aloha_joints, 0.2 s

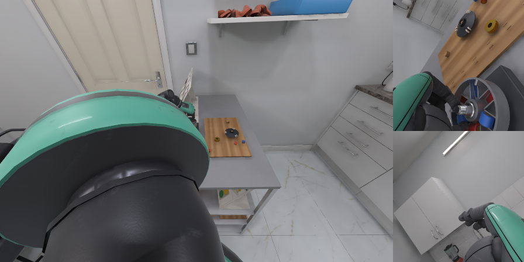R joints 49 12 7 128 13 -70 74, 511 -246 642, 82 57 4, 51 -76 40, 96, tips 15 -12 123, 21 106 124, 4 106 125, -13 107 122, -28 104 102. L joints -38 57 50 77 91 -56 -74, 303 706 92, 12 32 -94, -93 37 1, 5, tips 13 -33 123, 16 -61 125, 7 -45 63, -10 -42 56, -22 -42 51. Torso joints 351. Base. Head 63 40. Camera 53 76 568, 33 69 -65, 89 -45 -3
[-0.669, 0.988, 0.869, 1.339, 1.591, -0.974, -1.296, 0.05, 0.013, -0.033, 0.123, 0.016, -0.061, 0.125, 0.007, -0.045, 0.063, -0.010, -0.042, 0.056, -0.022, -0.042, 0.051, 0.863, 0.217, 0.122, 2.232, 0.229, -1.226, 1.297, 1.00, 0.015, -0.012, 0.123, 0.021, 0.106, 0.124, 0.004, 0.106, 0.125, -0.013, 0.107, 0.122, -0.028, 0.104, 0.102, 0.351, 0.000, 0.000, 0.000, 1.103, 0.690]

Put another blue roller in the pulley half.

[-0.669, 0.986, 0.868, 1.339, 1.591, -0.973, -1.296, 0.09, 0.014, -0.031, 0.124, 0.015, -0.062, 0.126, 0.007, -0.045, 0.063, -0.010, -0.042, 0.056, -0.022, -0.041, 0.051, 0.863, 0.217, 0.122, 2.232, 0.229, -1.226, 1.297, 1.00, 0.015, -0.012, 0.123, 0.021, 0.106, 0.124, 0.004, 0.106, 0.125, -0.013, 0.107, 0.122, -0.028, 0.104, 0.102, 0.351, 0.000, 0.000, 0.000, 1.103, 0.689]
